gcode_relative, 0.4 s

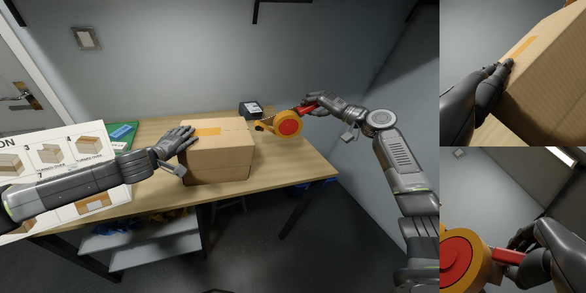R 581 -498 247, 79 17 -59, 49 42 77, 15, tips 14 31 124, 22 61 125, 4 60 125, -12 53 119, -28 58 108. L 547 -10 136, 37 -24 -90, -76 48 -44, 30, tips 56 -104 74, 27 -144 97, 4 -154 101, -18 -145 97, -40 -123 85. Base. Head -15 38. Camera 100 -24 557, 72 -20 -66, -25 -97 1

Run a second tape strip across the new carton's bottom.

T1 G91 G1 X-18.2 Y24.3 Z21.4 A-10.0 B-8.1 C8.9 S0.5
T2 G91 G1 X0.0 Y0.0 Z0.0 A0.0 B0.0 C0.0 S26.4
T2 M100 (index) 0.0 -0.7 -1.0
